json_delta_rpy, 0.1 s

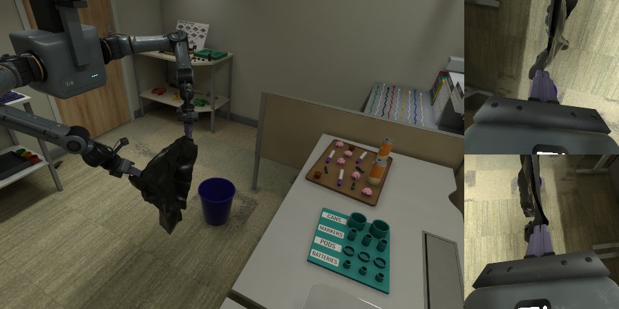R 540 -182 877, 13 65 -75, 98 1 18, 2. L 540 183 873, 17 -26 -95, -98 -1 -18, 2. Base. Camera 1275 -808 1581, -37 75 -56, 88 46 4

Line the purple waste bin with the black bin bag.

{"right": {"position": {"x": -0.2, "y": 0.0, "z": -0.9}, "grip": 0.00}, "left": {"position": {"x": 0.2, "y": 0.0, "z": -0.6}, "grip": 0.00}}
